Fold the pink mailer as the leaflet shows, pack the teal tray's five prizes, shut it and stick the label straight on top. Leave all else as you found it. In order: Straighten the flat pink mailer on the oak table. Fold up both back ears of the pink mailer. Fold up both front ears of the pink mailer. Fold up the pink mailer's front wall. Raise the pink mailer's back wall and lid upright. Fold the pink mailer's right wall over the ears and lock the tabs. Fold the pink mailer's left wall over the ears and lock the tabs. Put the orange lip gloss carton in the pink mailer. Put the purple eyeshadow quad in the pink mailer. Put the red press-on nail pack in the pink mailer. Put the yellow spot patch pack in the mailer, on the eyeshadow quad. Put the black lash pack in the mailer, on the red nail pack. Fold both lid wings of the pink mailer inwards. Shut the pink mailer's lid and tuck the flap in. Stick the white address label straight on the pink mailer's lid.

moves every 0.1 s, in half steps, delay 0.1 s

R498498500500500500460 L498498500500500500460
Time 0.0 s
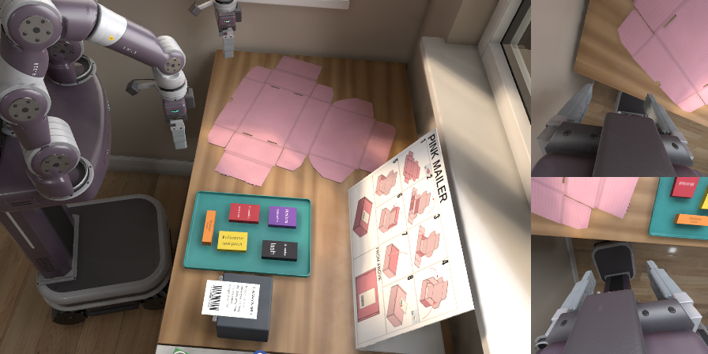C553 R454720448499600499519499402094e406621422 L479729544499600500519500402094e422638524

R496504508498506502460 L510500498504506496460
R492514522492516506460 L528502496508516490460
R490522530490522508460 L540504495512522486460
R490524534488524508460 L544504497512524484460
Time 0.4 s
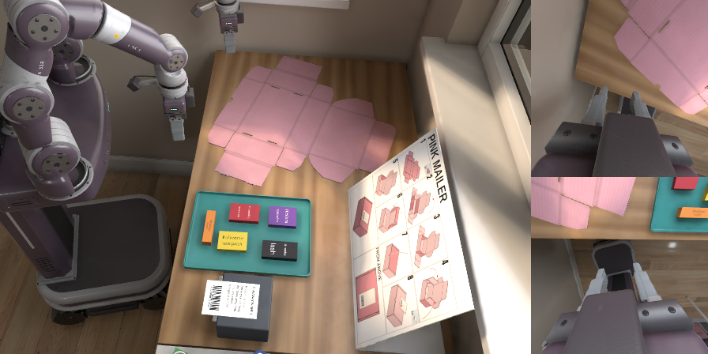C553 R453723452496600495510495401019e410622426 L484730544505600505510504401014e423638522

R488524534490524510481 L542502495512524484485
R488522534490524510500 L542502495512524484500
R490522532490524508500 L544502495512524484500
R490522534490522508500 L544502495512524484500
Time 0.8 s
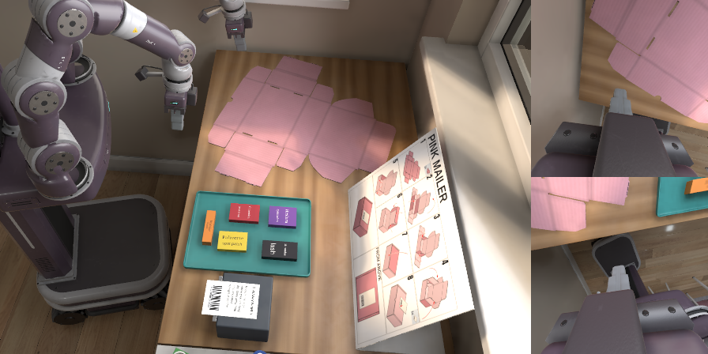C553 R451727458489599488495487401000e416625432 L492731543515598510495511401000e425639521

R492516526492516506500 L532500494510518488500
R494508510
L500498498502502498500
R498498498502500500500
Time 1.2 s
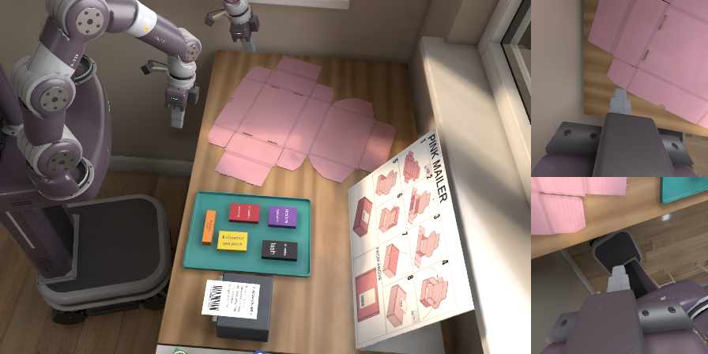C553 R450730462484597484486482403000e420629438 L498731543523596514486517403000e426640520

hold
hold
hold
R498496498 L498496500
hold
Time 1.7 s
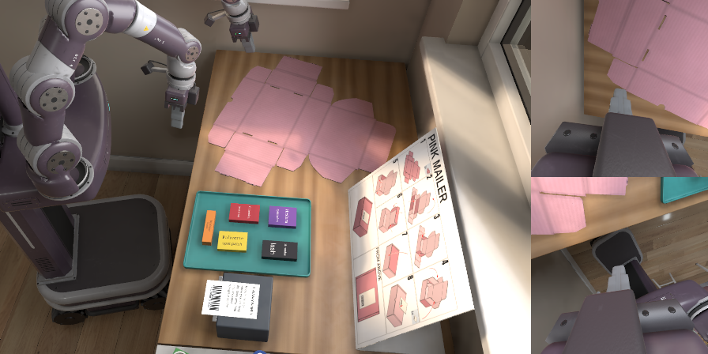C553 R450730462484597484486482403000e420629437 L498731543523596514486518403000e426640520

hold
hold
L498496498
R498486498e504486502 L498486498e500488500
R498470498e504468502 L498468498e500472500
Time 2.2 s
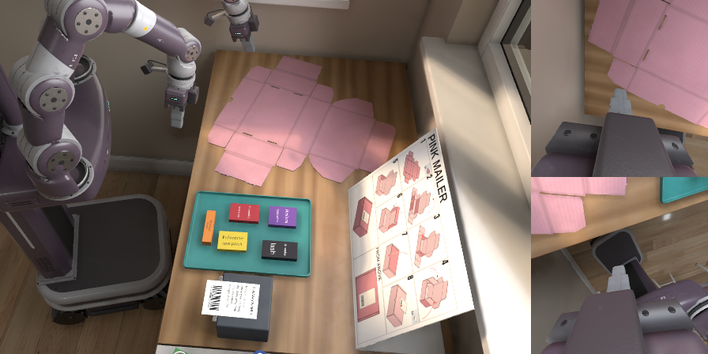C553 R450730462484597485486482403000e420628437 L498731543523596514486517403000e426640520

R498456500e504454502 L498454498e502456500
R498450500e502452500 L498450498e502452500
R498452498e502454500 L498452500e502454502
R500462498e504464502 L498462500e502464502
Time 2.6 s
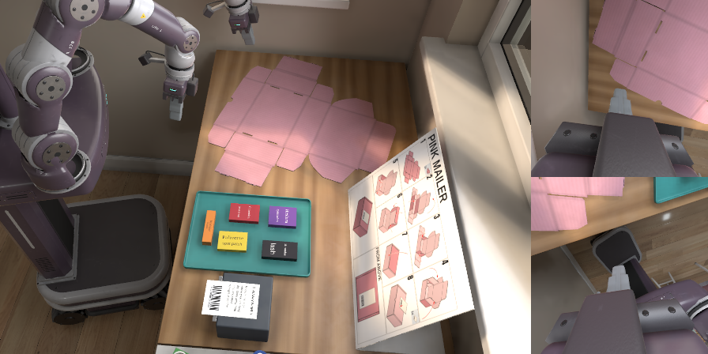C553 R450720462484598485486482402000e420618437 L497722542523596514486518403000e426630520

R500480498e504480502 L498480498e502480500
hold
hold
L498496500
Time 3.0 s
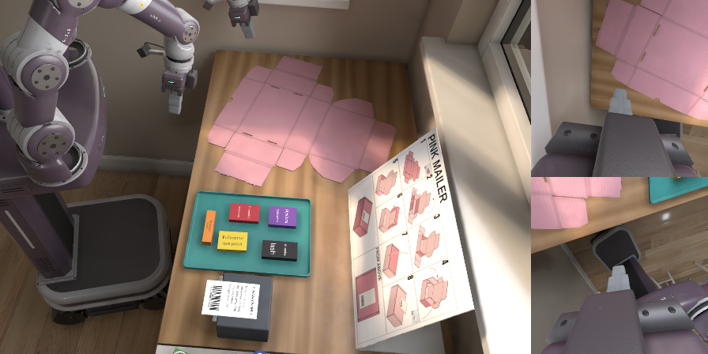C553 R450717462484597485486482403000e420615438 L497718542523596514486517403000e426627520

hold
hold
B505504493
B516512480
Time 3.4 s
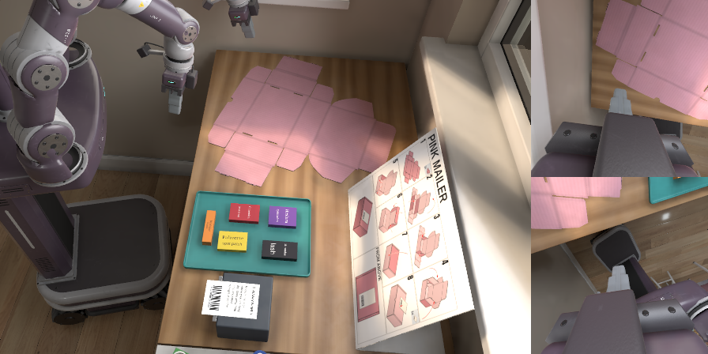C553 R450717462484597485486482403000e420615438 L497718543523596514486517403000e426627520

B530521464
B540528452
R506502506 B545532445
B545532445
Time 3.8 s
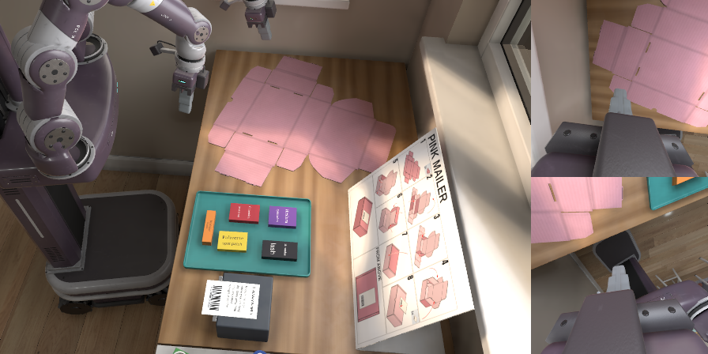C553 R459716463483598486478483404000e427615442 L513718539524596512477518404000e441627523

B540528451
B530521464
B517511480
hold
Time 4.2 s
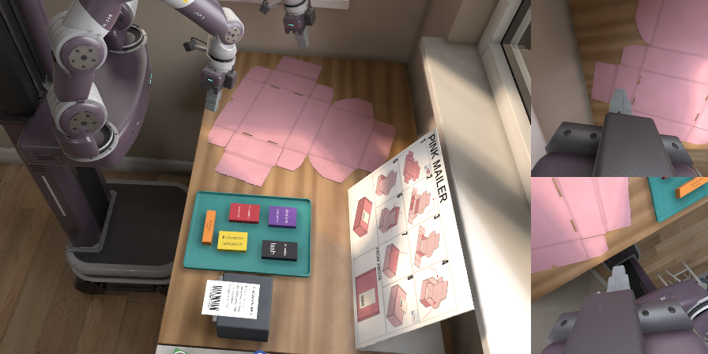C553 R475717466481597488465482408000e439615448 L539719534525596508464517408000e463627527

hold
hold
hold
hold
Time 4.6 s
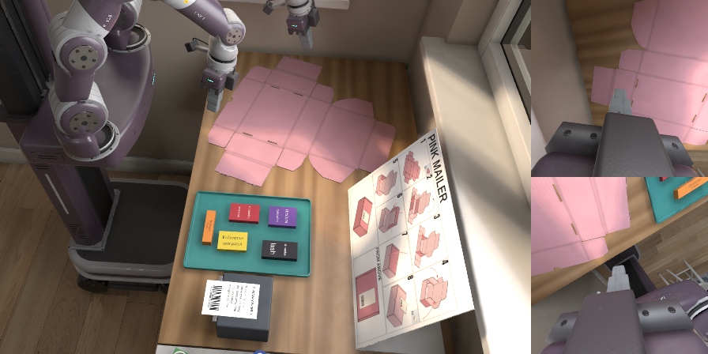C553 R474716465481598489464483409000e440615448 L539717532526596508463518409000e465627527

hold
hold
R496506498 L502504500
R492544496 L530538508
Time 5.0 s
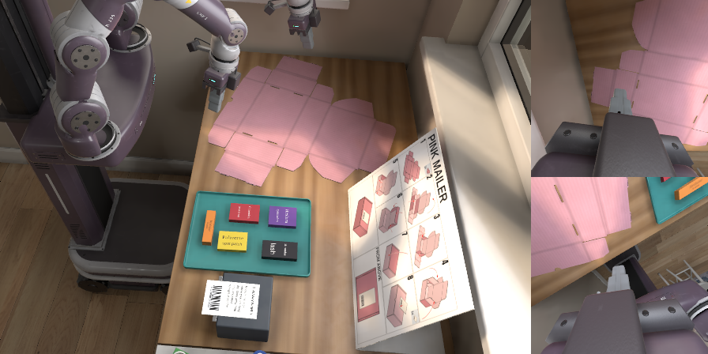C553 R475717465481597489464482409000e440615449 L540718532526596508463517409000e465627527

R490584492 L560576515
R490608490 L576600519
R488610490 L574606521
R490608494 L558608519
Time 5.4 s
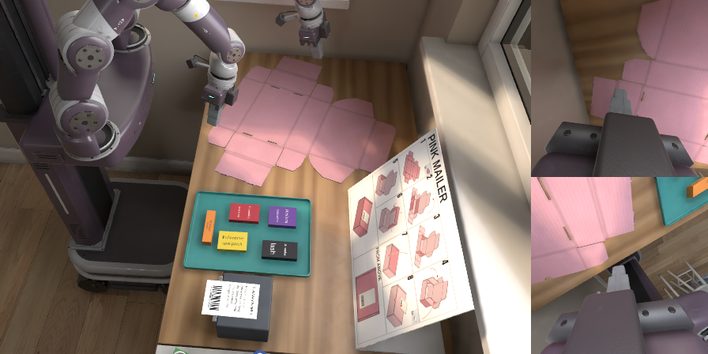C553 R474732464480597489464482409000e447621452 L550731535525597508463517409000e476640528

R492602498502502498500 L542608515
R496576498 L522580508
R498544498 L508546502
R498524498 L500524500
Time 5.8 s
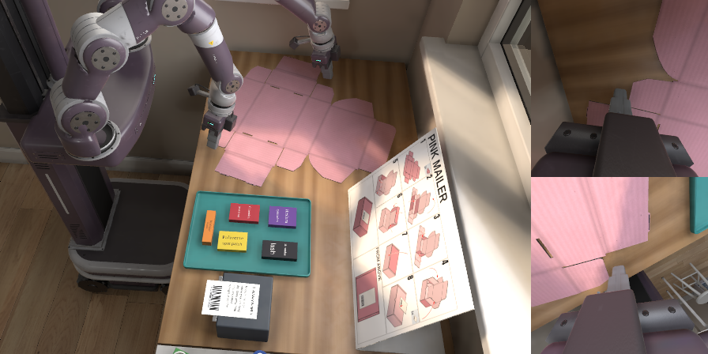C553 R473752463480597489463482409000e458633457 L560753538524597508463517409000e486660530

R498518500 L498518498
R500514500 L498514498
R500516500 L500510498
L500512498
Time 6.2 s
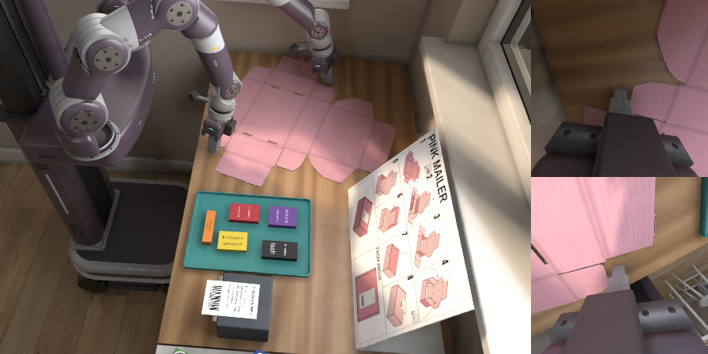C553 R472755463481598489463483409000e460636458 L560756538526596508463518409000e487663530

hold
hold
hold
hold
R510508500 L482506504
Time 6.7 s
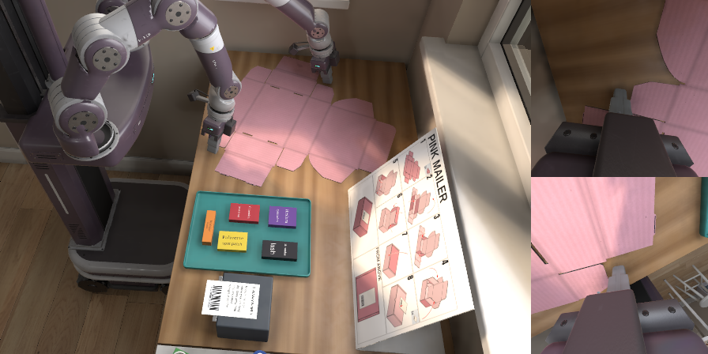C553 R472755463481598489463483409000e460636458 L560756538526596508463518409000e487663530

R520500498 L466500510
R532500492500496500500 L460498515500496502500
R528500482500492500500 L464498517500492502500
R530500476500486498500 L466498524500486502500
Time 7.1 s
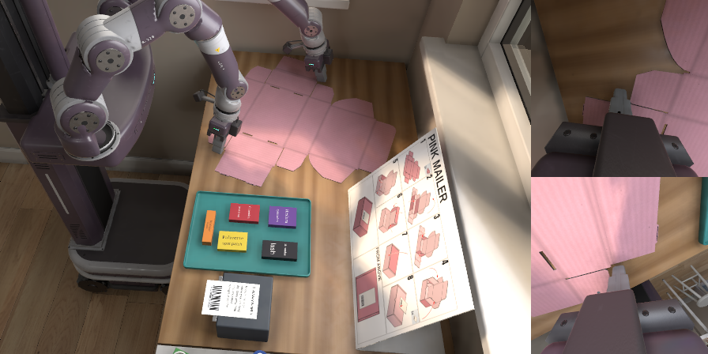C553 R477755462480597489466483408000e462637456 L554756541526596508466517408000e484657532

R530500474500480498500 L466498528500482500500
R532500472500476498500 L462500529500478500500
R536500473500476498500 L460500529500476502500
R538500475498476498500 L460500529502474502500
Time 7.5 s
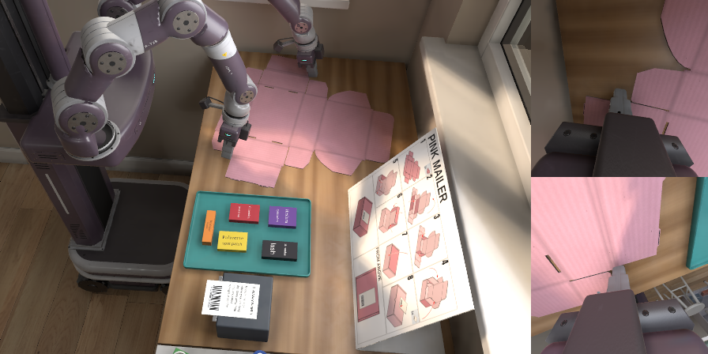C553 R484755457483598487480484403000e464638453 L546756547525596512480517404000e482653534

R536500479498478500500 L462500525502476502500
R530500482498482498500 L466500520500482500500
R518500486500486498500 L476498514500486500500
R500496490500492498500 L498498506
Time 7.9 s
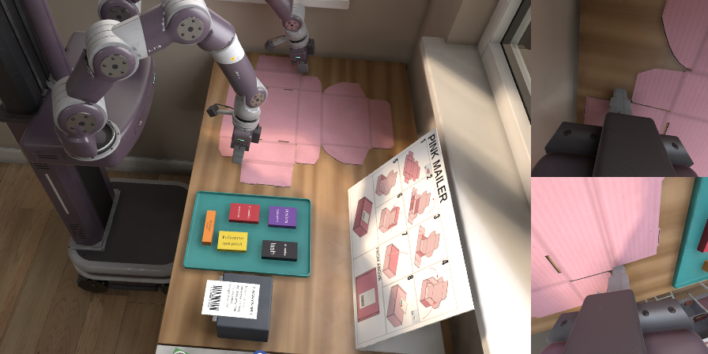C553 R490755453485598484493483402000e466639452 L541756551523596515493517402000e480650535

R484492490 L522496500
R484484492 L528496498
R498472494 L520496496
R538454493498498490500 L512496498
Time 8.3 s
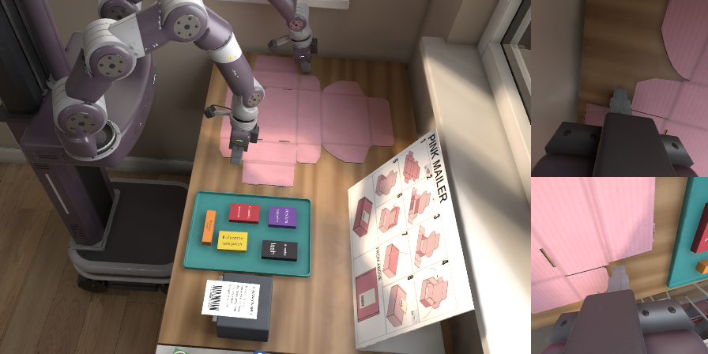C553 R489753452485598484495483402000e465637451 L544756551522596516495517402000e481652536

R578444491498496482500
R612458494498496478500
R628482496498496478500
R638496496498496476500
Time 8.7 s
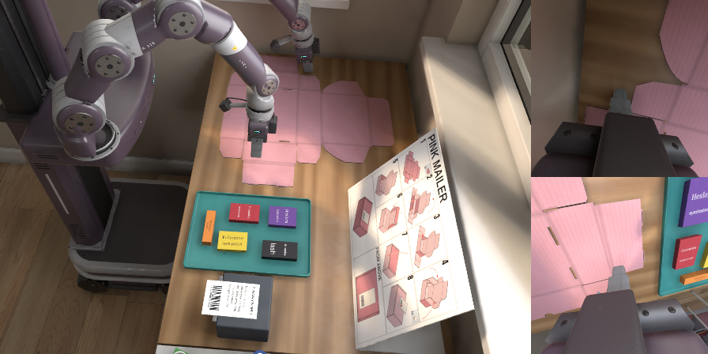C553 R510744450499599483495483402000e466636448 L545756551522596516495518402000e481653535

R636502496498496474500 L498498498
R624524494498496474500
R606544495498496474500
R564548497
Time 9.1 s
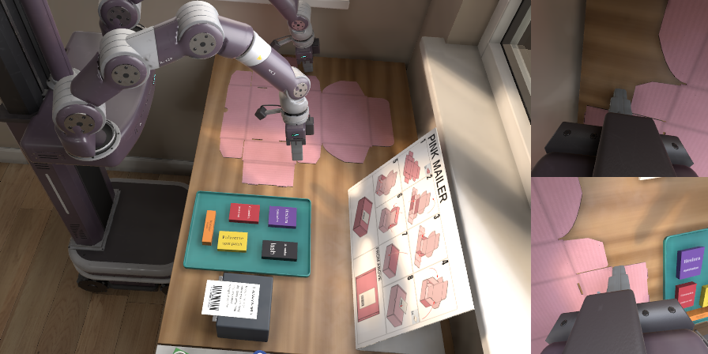C553 R534747450514597482495483402000e473645448 L545756551522596516495518402000e481653535

R524536498500498490500
R502524500 L498500500
R496520500 L498502500
R498516500 L498506500
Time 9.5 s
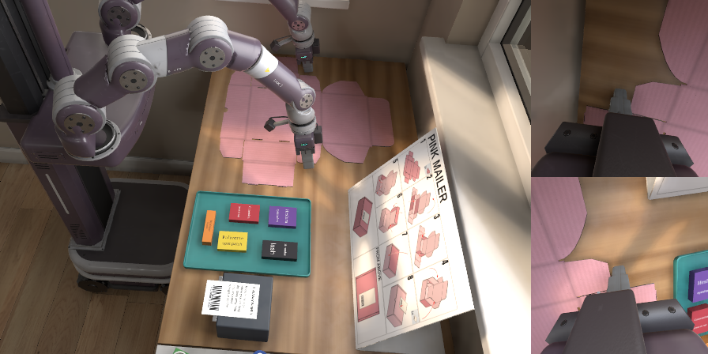C553 R539755450520596482495483402000e477654448 L545756551522596516495518402000e482653535

R500510500 L498508498
R500510500
hold
L498510498
hold
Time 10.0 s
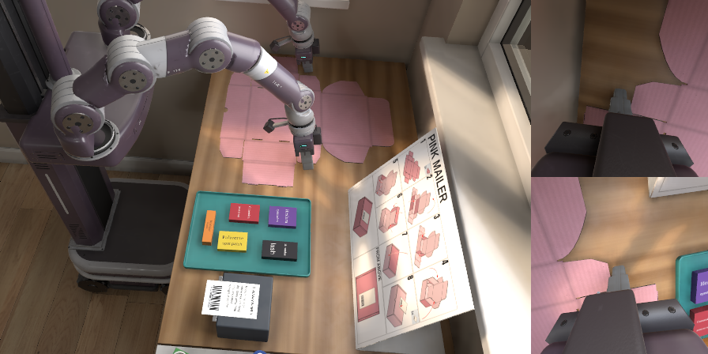C553 R539755450520596482495483402000e477654448 L545756551523596516495518402000e482653535

hold
R496506498 L498504492
R492502500500502500500 L496502484
R492502510 L496500474
R494500520 L494500468
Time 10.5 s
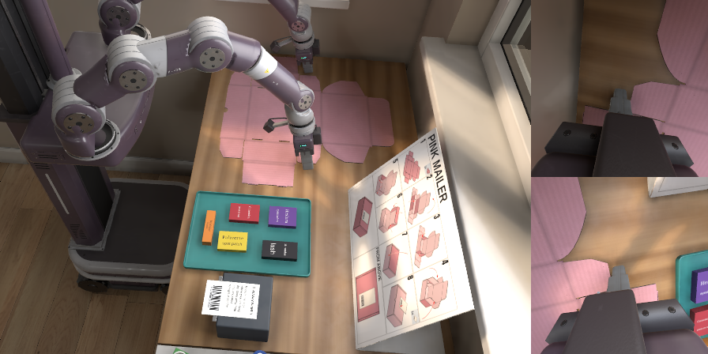C553 R539755450520596481494482402000e477654449 L545756549522596516494518402000e482653534

R496494518 L496492478
R498484508 L498484490
R498472506 L498474492
R498466510 L496466490498502500500
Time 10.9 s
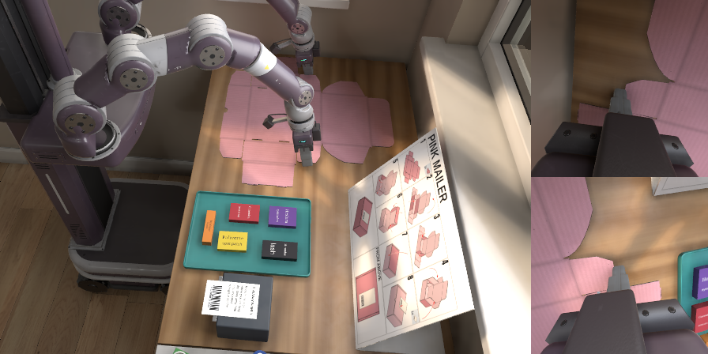C553 R539752452520596481494482402000e476652450 L545754547522596517495518402000e481651532

R498460516506500500500 L496458482494502500500
R502456524510500498500 L496456476490500500500
R502458534516500498500 L497458464486500502500
R501464544518500498500 L497466454482500502500
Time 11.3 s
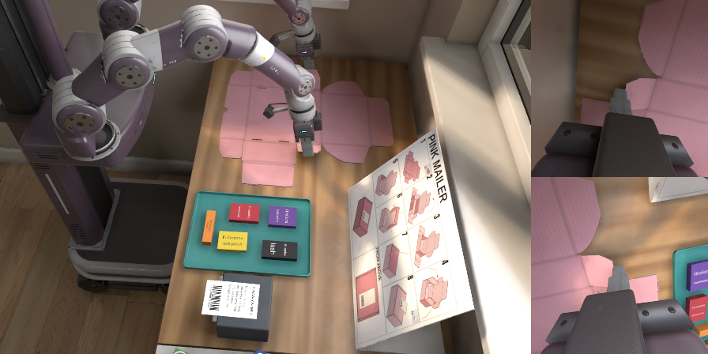C553 R539745455520597485494486401000e474648450 L544746544522597513494514401000e479646532

R503478558520500500500 L497480440480500502500
R503496568520500500500 L495496432480500502500
R505512570514500500500 L497510430486500500500
R503518566 L495516432
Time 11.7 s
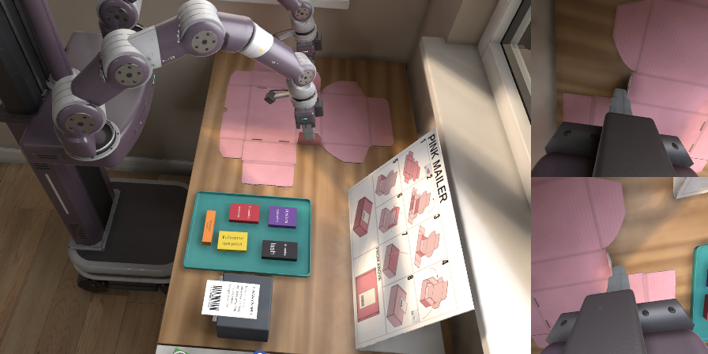C553 R540742467520598497494499400000e473646451 L544743532521598500494502400000e477643530

R501528556 L493528442498500500500
R499538544 L495536454
R500540532 L496538468
R498534520 L498534478
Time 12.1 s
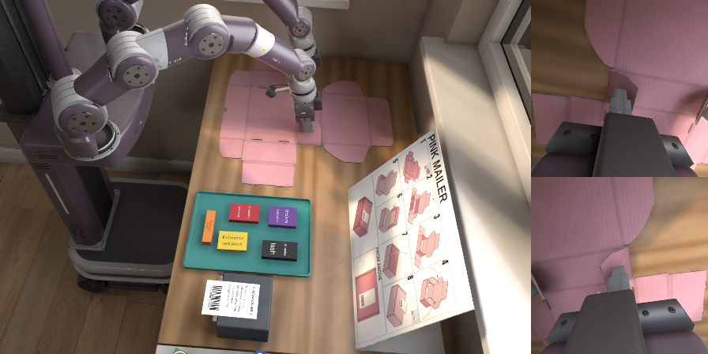C553 R540749479520598498494500400000e475655459 L543750520521598499494500400000e479647523

R498524510 L498526488
R498518504 L496518494
R498510500 L498508498
R498502498
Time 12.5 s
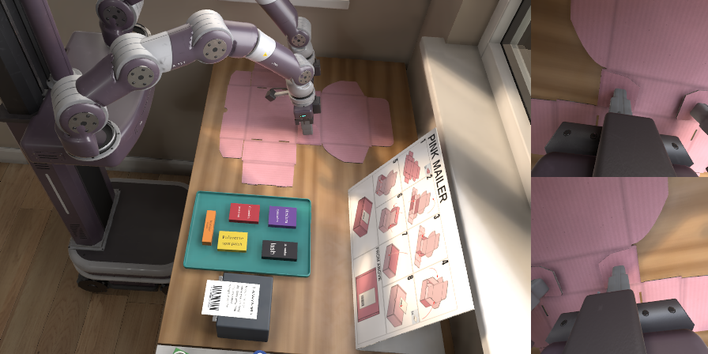C553 R540753480520598499494500400000e476658460 L543754518521598499494500400000e480650522

R498482492 L498482506
R498460484 L498460514
R496448472 L500448526
R495452462 L499452536
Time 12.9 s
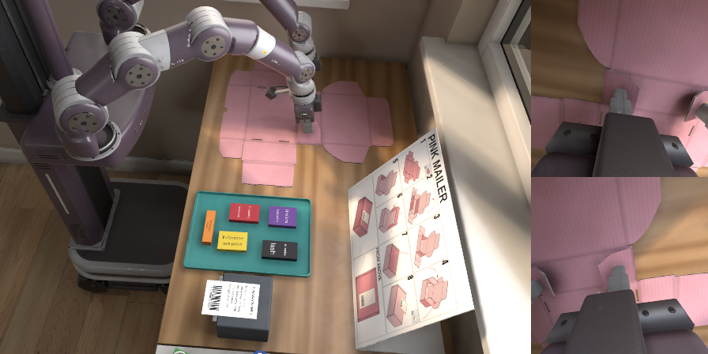C553 R540747477520598499494500400000e474652457 L543748521521598499494500400000e478646524

R497466460 L501466538
R499482464 L502482534
R498492470 L502492528
R494496474 L500494526
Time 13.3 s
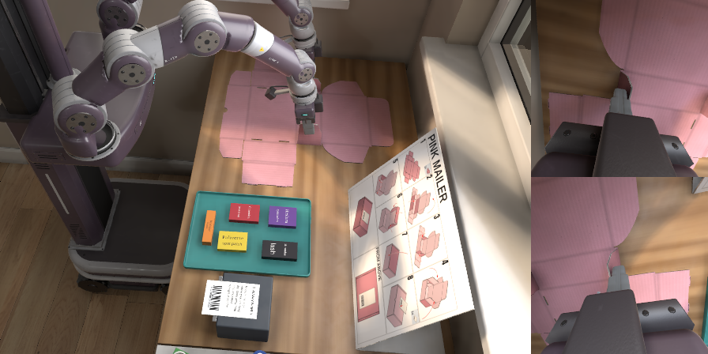C553 R540743470520598499494500400000e473648453 L544744529521598499494500400000e477643528

R490494476 L494494524
R480492472 L484492528
R455490453496500502500 L461490549504500502500
R429486435492500506500 L439488571508500504500
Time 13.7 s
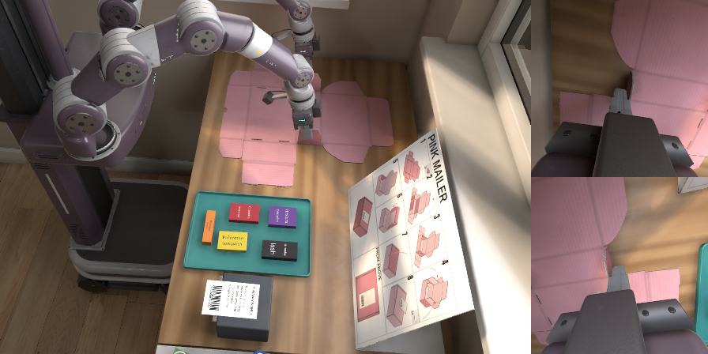C553 R537742465520598499494500400000e472645451 L542743534521598499494500400000e476642530

R405490443490500508500 L413492569512498506500
R393498460490502508500 L397498551512498508500
R384504476490502508500 L387504536512498508500
R384506484490500510500 L388508528510500508500
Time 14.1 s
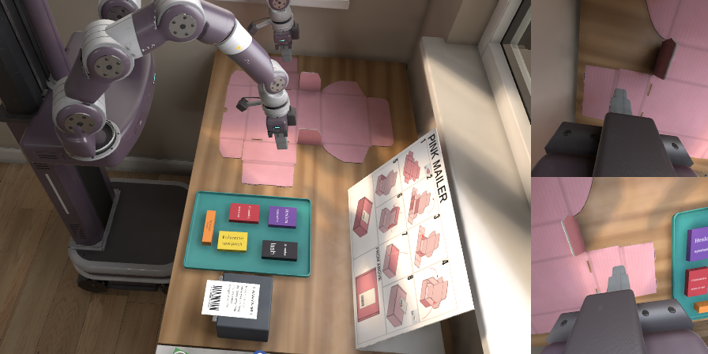C553 R518741455516598492494493400000e464634447 L524742547517598506494507400000e469634535

R382510488490500510500 L386510526510500508500
R384516488490502510500 L388516524512500508500
R398536493492502510500 L400536519512498508500
R418556497492500510500e510518524 L420556511510498506500
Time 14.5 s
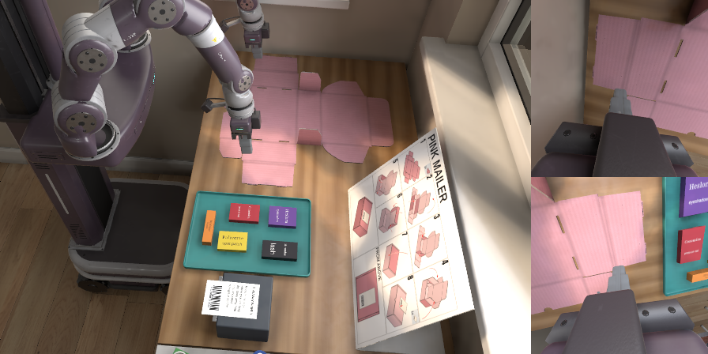C553 R494744452511598485494486401000e455628448 L501745552513598513494514401000e459628537

R450554499e518528522 L452554505506500504500e498526500
R480538500 L480538502
R494524498 L494524500502500502500
R496520498 L498518498
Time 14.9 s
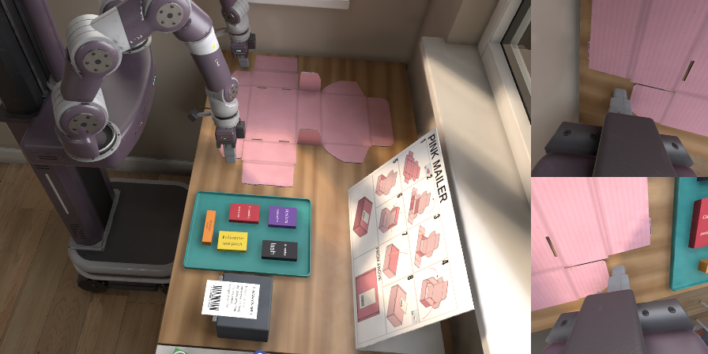C553 R486754452508598482494483402000e457633452 L493755553510598516494517402000e459634537

R498514500 L498512498
R498510500 L498510498
hold
hold
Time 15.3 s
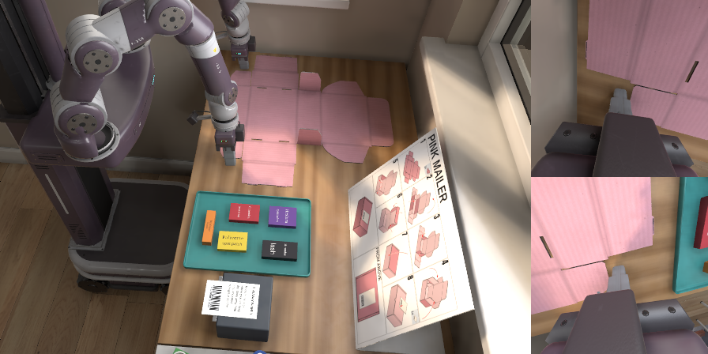C553 R486756452508598483494483402000e458635452 L493756553510598517494518402000e460636537

hold
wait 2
R498504502 L498506496
R498502506 L496502490
R498502516500502500500 L494500480
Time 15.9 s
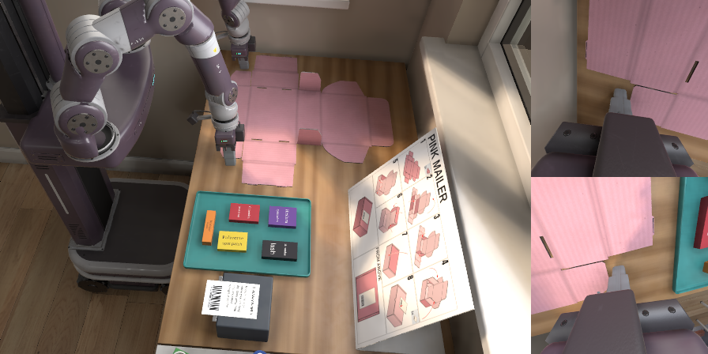C553 R486756452508598482494483402000e458635452 L493756553510598518494518402000e460636537

R498500524 L494500474
R498494520 L494492482
R500484510 L498484490
R502474508 L498474492
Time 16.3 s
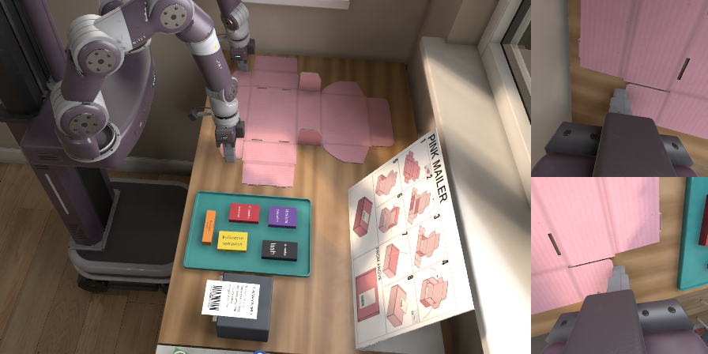C553 R486755455507598481494482402000e457634454 L492755550510598518494518402000e458635535

R502466508 L496468490
R502460516506500498500 L496462484494500500500
R504458524510500498500 L496460476490500500500
R504458534516500498500 L496460466484500500500
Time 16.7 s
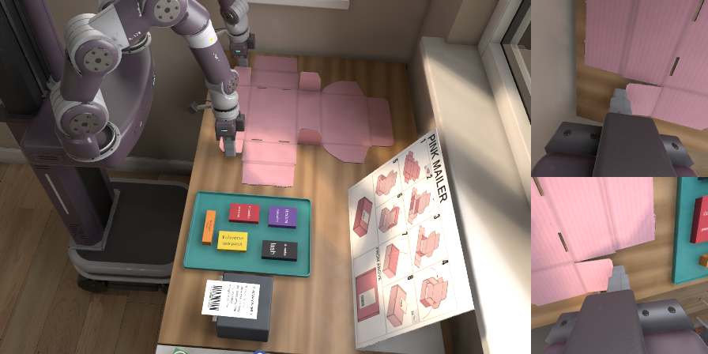C553 R486749456507598482494483402000e454630454 L492750549510598517494518402000e456630534

R505462546520500496500 L495466454480500502500
R505476558520500496500 L495480442480500502500
R507492568520500498500 L493496432480500502500
R505510572 L497508430
